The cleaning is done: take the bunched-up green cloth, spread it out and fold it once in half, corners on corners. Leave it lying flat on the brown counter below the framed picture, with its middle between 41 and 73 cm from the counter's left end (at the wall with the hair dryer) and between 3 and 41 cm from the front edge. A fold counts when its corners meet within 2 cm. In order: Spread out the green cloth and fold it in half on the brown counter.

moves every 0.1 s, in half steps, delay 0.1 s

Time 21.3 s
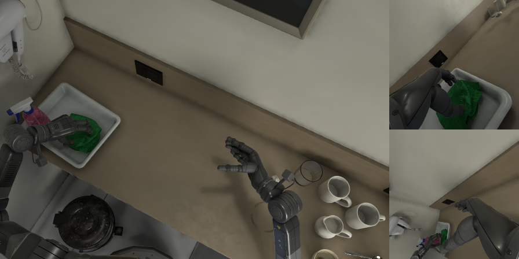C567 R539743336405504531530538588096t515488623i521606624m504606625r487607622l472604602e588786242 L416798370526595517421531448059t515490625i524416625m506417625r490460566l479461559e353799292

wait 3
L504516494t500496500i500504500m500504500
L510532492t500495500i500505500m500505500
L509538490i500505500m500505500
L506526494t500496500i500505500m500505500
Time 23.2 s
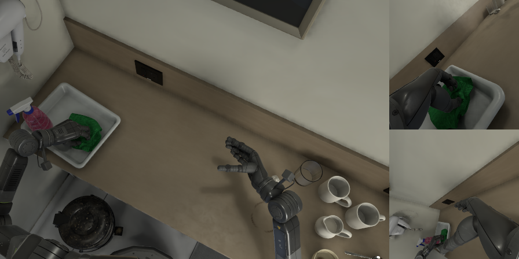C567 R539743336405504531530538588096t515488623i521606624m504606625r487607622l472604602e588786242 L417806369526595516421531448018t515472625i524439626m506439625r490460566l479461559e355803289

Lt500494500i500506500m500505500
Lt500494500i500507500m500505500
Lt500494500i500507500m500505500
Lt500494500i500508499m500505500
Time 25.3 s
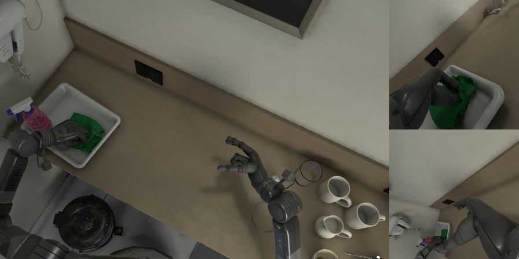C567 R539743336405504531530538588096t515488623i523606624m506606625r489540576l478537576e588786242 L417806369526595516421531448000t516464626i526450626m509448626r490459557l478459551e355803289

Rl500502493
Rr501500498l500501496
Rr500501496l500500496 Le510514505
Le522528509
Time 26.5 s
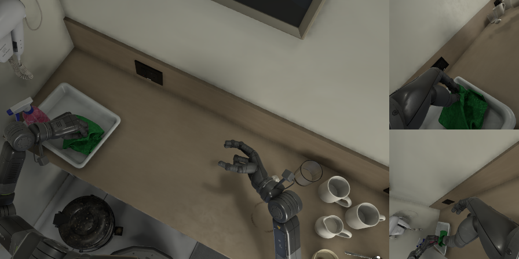C567 R539743336405504531530538588062t515507624i524583626m506586625r490540566l478539559e588787242 L422787369529594517420534450000t516464626i526450626m508448626r490458556l478458551e357800298

Rt500501500m500499500 L542386491504506492500
Rt500508499i500494499m500496499r500500498l500501499 L552390492505508492500
Rt500501500i500499500m500499500r500499500l500501500 L559396491505508492500
Rt500508500i500496500m500495500r500500499l501500499 L558408490504506492500
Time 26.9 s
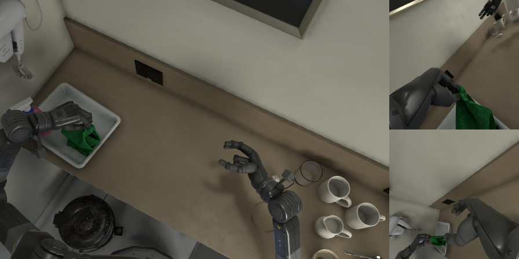C567 R539743336405504531530538588051t515514624i524579625m506581625r490540565l478539559e588787242 L430766368534592518420538454000t516464626i526450626m508448627r490458556l478458551e355784307

Rt500497500i500502500m500501500r500500501l501500501 L552416490503506490500
Ri500502500m500501500 L550422492503506490500e541482555
Rl500500501 L557414492505508490500e570500576
L565404491505508492500
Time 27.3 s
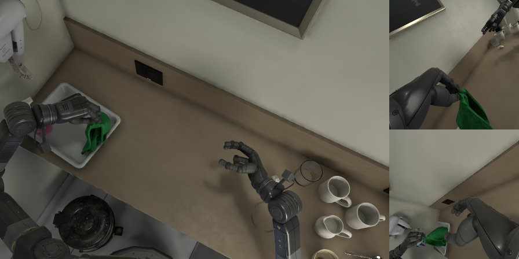C567 R539743336405504531530538588053t515513624i524581625m506581625r490540566l479539559e588787242 L440750366539590518420543458000t516464626i526450626m508448627r490458556l478458551e356771314

L568398488507508491500
R501498496 L572402487505508490500
L580410486505506490500
L588420485505506490500
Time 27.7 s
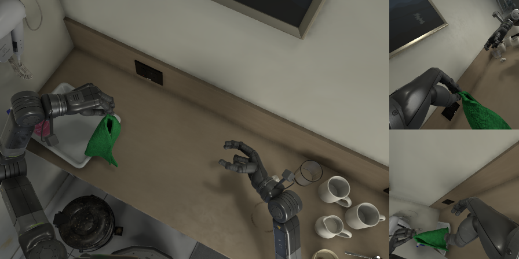C567 R539743336405504531530538588054t515512624i524581625m506581625r490540566l479539560e588787242 L454731365545587518421549464000t516464626i526450626m508448627r490458556l478458551e373767329

L596430484505506492500
L601436485505508492500
L603440484505506492500
R503498497 L605442483504506492500
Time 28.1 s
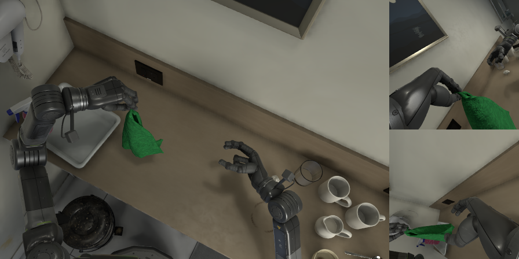C567 R539743336405504531530538588054t515512624i524581625m506581625r490540566l479539560e588787242 L473718362551584519422554469000t516463626i526450626m508448627r490458556l478458551e390759338

R518500496500502494500 L605446485504506492500
R538504494499504485500 L607456484504506492500
R567510492497508475500 L609472484504504492500
R588516491495510468500 L611486483
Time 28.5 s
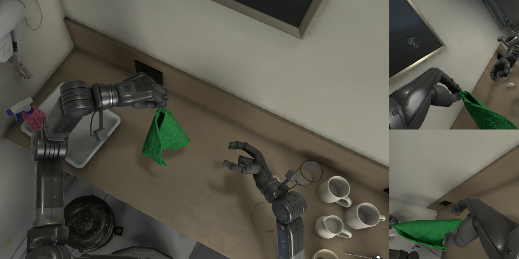C567 R544744336406510533534536587054t515512624i524581625m506581625r490540566l479539560e589785241 L494709360555581518423558473000t516463626i526450626m508448627r490458556l478458551e408751342

R605518491494512462500 L610494486502502495500
R610520492494514460500 L603500486
R608520493494514460500 L595502487
R595518493495512463500 L587502487501502497500
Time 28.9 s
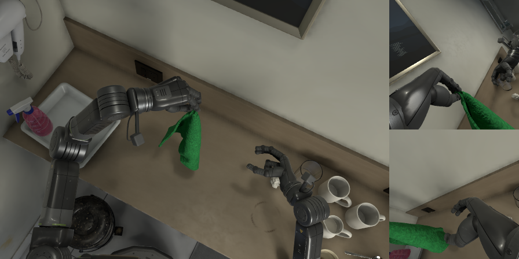C567 R565749335415534540549529582054t515512624i524581625m506581625r490540566l479539560e593779236 L516708357557580518424560475000t516463626i526450626m508448627r490458556l478458551e423748342

R573512495496510472500 L581500488
R547508496497506480500 L572502488
R523502498 L564500489501500497500
L557500492
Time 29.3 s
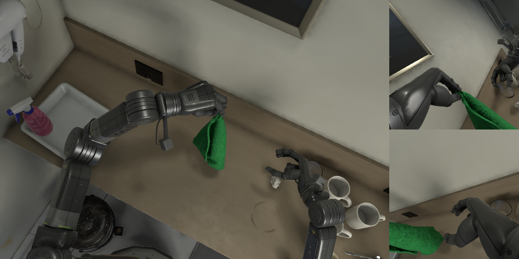C567 R579753334424549543558522578054t515512624i524581625m506581625r490540566l479539560e595775233 L532709355558580518424560476000t516463626i526450626m508448627r490458556l478458551e435746340

L547498494501500497500e535488490
L538500494e524490491
L528498494
L518498496
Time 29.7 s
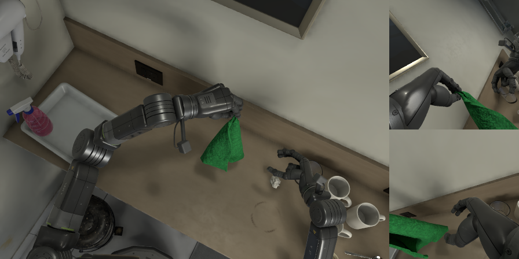C567 R580753334424549543558521578054t515512624i524581625m506581625r490540566l479539560e595775233 L542709354558579518424561476000t516463626i526450626m508448627r490458556l478458551e442744338

L508496497
hold
hold
hold
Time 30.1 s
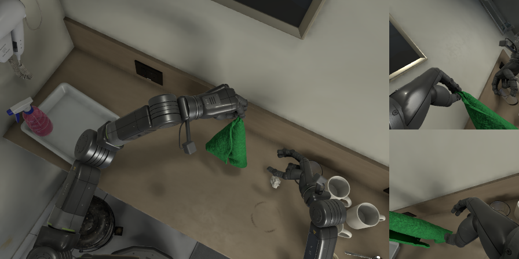C567 R580753334424549543558521578054t515512624i524581625m506581625r490540566l479539560e595774233 L544709354558579518425561476000t516463626i526450626m508448627r490458556l478458551e444743337

hold
hold
R495496498 L493500498
hold
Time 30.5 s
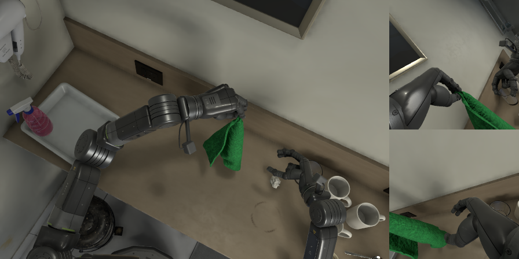C567 R580753334424549543558521578054t515512624i524581625m506581625r490540566l479539560e595774233 L544709354559579518425561476000t516463626i526450626m508448627r490458556l478458551e444743337

R495494498
hold
hold
hold
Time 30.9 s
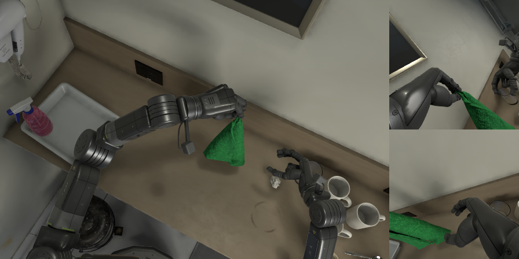C567 R579752334424549543558521578054t515512624i524581625m506581625r490540566l479539560e595774233 L543710354559579518425561476000t516463626i526450626m508448627r490458556l478458551e443743338

L496498499
hold
hold
hold
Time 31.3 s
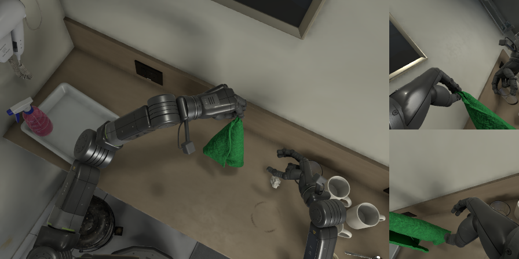C567 R579752334424549543558521578054t515512624i524581625m506581625r490540566l479539560e595774233 L543710354559579518425561476000t516463626i526450626m508448627r490458556l478458551e443743338

hold
hold
hold
hold
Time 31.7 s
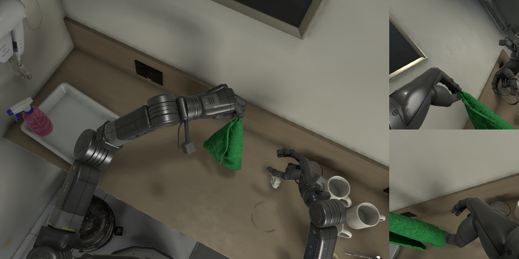C567 R579752334424549543558521578054t515512624i524581625m506581625r490540566l479539560e595774233 L543710354559579518425561476000t516463626i526450626m508448627r490458556l478458551e443743338

hold
hold
hold
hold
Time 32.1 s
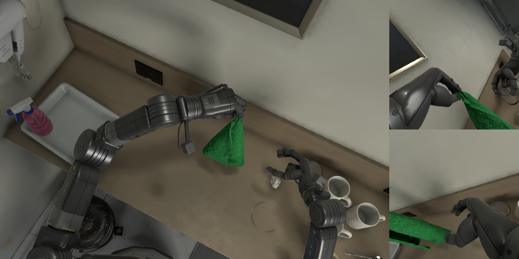C567 R579752334424549543558521578054t515512624i524581625m506581625r490540566l479539560e595774233 L543710354559579518425561476000t516463626i526450626m508448627r490458556l478458551e443743338

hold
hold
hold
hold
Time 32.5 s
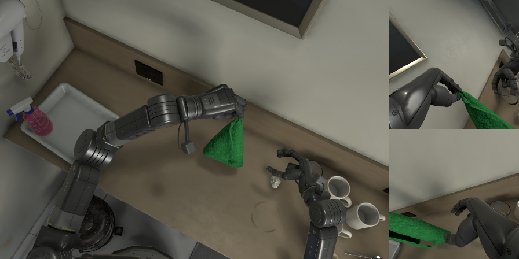C567 R579752334424549543558521578054t515512624i524581625m506581625r490540566l479539560e595774233 L543710354559579518425561476000t516463626i526450626m508448627r490458556l478458551e443743338

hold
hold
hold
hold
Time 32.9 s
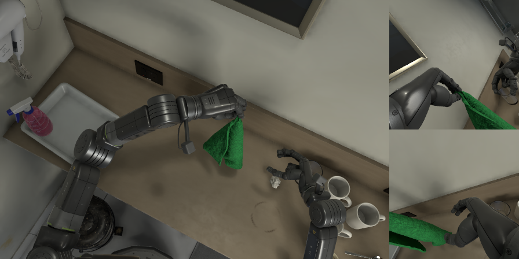C567 R579752334424549543558521578054t515512624i524581625m506581625r490540566l479539560e595774233 L543710354559579518425561476000t516463626i526450626m508448627r490458556l478458551e443743338

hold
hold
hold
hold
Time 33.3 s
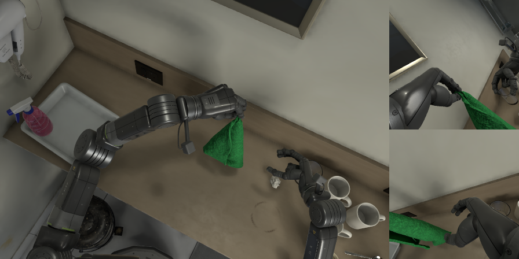C567 R579752334424549543558521578054t515512624i524581625m506581625r490540566l479539560e595774233 L543710354559579518425561476000t516463626i526450626m508448627r490458556l478458551e443743338

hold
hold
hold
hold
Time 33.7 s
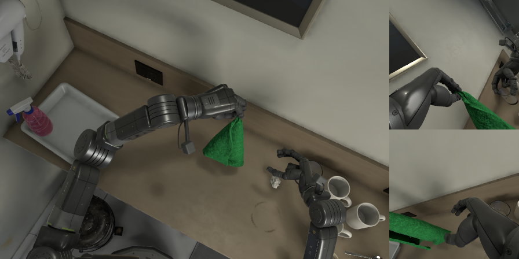C567 R579752334424549543558521578054t515512624i524581625m506581625r490540566l479539560e595774233 L543710354559579518425561476000t516463626i526450626m508448627r490458556l478458551e443743338

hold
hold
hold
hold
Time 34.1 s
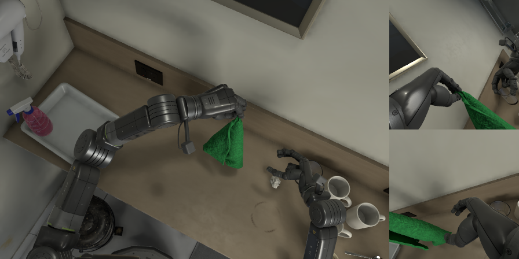C567 R579752334424549543558521578054t515512624i524581625m506581625r490540566l479539560e595774233 L543710354559579518425561476000t516463626i526450626m508448627r490458556l478458551e443743338

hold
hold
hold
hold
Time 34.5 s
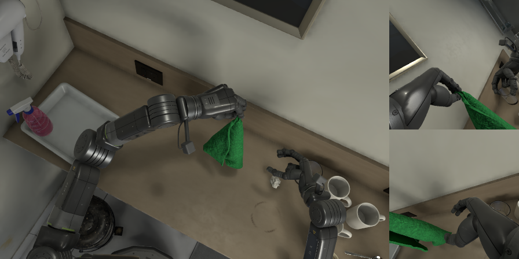C567 R579752334424549543558521578054t515512624i524581625m506581625r490540566l479539560e595774233 L543710354559579518425561476000t516463626i526450626m508448627r490458556l478458551e443743338

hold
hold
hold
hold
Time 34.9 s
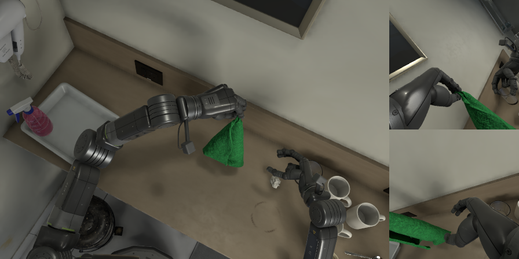C567 R579752334424549543558521578054t515512624i524581625m506581625r490540566l479539560e595774233 L543710354559579518425561476000t516463626i526450626m508448627r490458556l478458551e443743338

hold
R489502493502504495500
R477506489505506492500
R460512478512510485500
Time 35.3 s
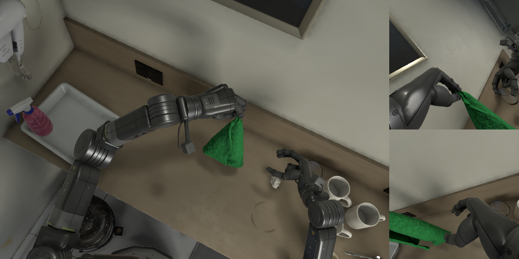C567 R579753334426550544560520578054t515512624i524581625m506581625r490540566l479539560e595775233 L543710354559579518425561476000t516463626i526450626m508448627r490458556l478458551e443743338

R447516472514512480500
R435518468516514475500
R428520471518514474500
R420524478520516473500
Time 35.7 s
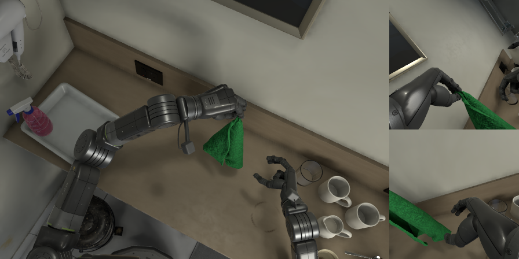C567 R569756329438555555568503573054t515512624i524581625m506581625r490540566l479539560e597778224 L543710354559579518425561476000t516463626i526450626m508448627r490458556l478458551e443743338

R417524488518516474500
R413522495518514474500
R416520499516512475500
R435516498512510481500
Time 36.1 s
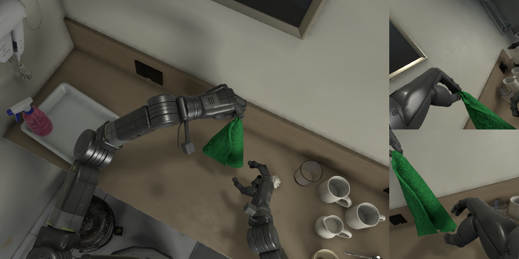C567 R554762327454557568574482565054t515512624i524581625m506581625r490540566l479539560e596782223 L543710354559579518425561476000t516463626i526450626m508448627r490458556l478458551e443743338

R457508499509508488500
R478504499504504494500
R489500500
hold
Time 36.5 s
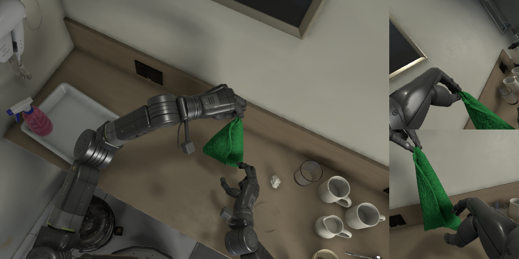C567 R547764327461556573575473560054t515512624i524581625m506581625r490540566l479539560e593786229 L543710354559579518425561476000t516463626i526450626m508448627r490458556l478458551e443743338

hold
hold
hold
hold
